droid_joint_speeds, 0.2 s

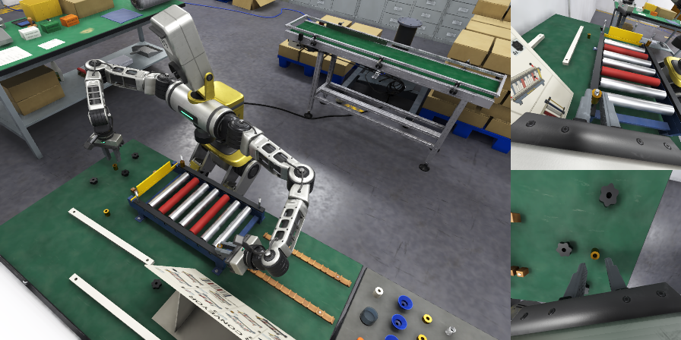R joints 104 57 -106 124 -86 83 33, 361 -212 59, 0 0 -100, 53 -85 0, 34. L joints 99 90 -106 70 -28 96 -102, 363 459 128, 14 -86 -50, -99 -16 -1, 16. Torso joints 292. Base. Camera 698 854 997, -54 -45 -71, -68 73 5

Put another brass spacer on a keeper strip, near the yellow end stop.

[-0.11, -0.14, -0.36, -0.11, -0.26, -0.38, 0.04, 0.69, -0.17, -0.03, -0.12, -0.01, 0.09, -0.15, -0.24, 1.00, -0.007, 0.000, 0.000, 0.00]
